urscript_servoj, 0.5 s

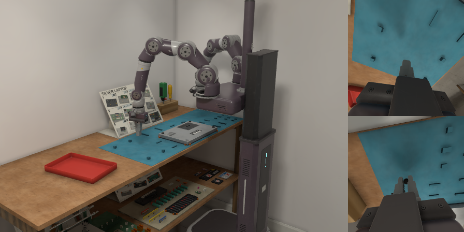R joints 23 44 46 61 -2 28 67, 461 -358 68, 1 -2 -100, -100 -3 -1, 14. L joints 27 42 28 96 0 13 -103, 389 358 90, 1 0 -100, -97 -25 -1, 0. Torso joints 808. Base. Camera -928 1764 785, 58 -76 -30, -80 -61 0
servoj([0.3946, 0.7595, 0.8010, 1.0695, -0.0264, 0.4972, 1.1727]) # right
rq_move(218) # right
servoj([0.4778, 0.7319, 0.4909, 1.6761, 0.0057, 0.2299, -1.8039]) # left
rq_move(255) # left
set_torso([0.808])
set_base([0.000, 0.000, 0.0000])

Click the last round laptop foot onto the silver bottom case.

servoj([0.1165, 0.4992, 1.0038, 1.3787, -0.0009, 0.2657, 1.3728]) # right
rq_move(255) # right
servoj([0.4777, 0.7323, 0.4908, 1.6757, 0.0070, 0.2296, -1.8051]) # left
set_base([0.000, 0.000, -0.0003])
